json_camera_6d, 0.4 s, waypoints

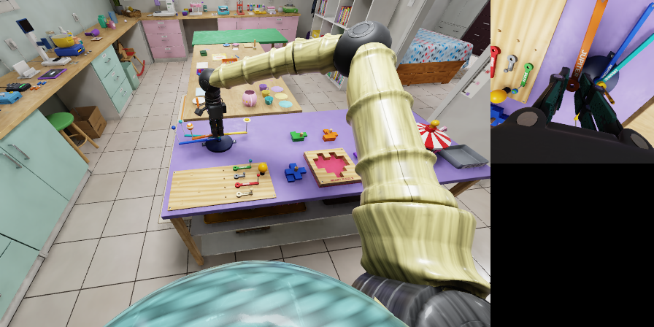R -130 -150 872, 0 69 72, -34 -68 65, 20. Base. Camera 678, 0 -68 -73
{"arm": {"position": [-0.130, -0.150, 0.872], "rotation": [-0.939, 0.250, -0.237, -0.344, -0.680, 0.647], "gripper": 0.020}, "base": [0.000, 0.000, 0.000]}

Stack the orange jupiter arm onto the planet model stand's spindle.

{"arm": {"position": [-0.146, -0.228, 0.918], "rotation": [-0.907, 0.307, -0.288, -0.421, -0.661, 0.622], "gripper": 0.000}, "base": [0.000, 0.000, 0.000]}
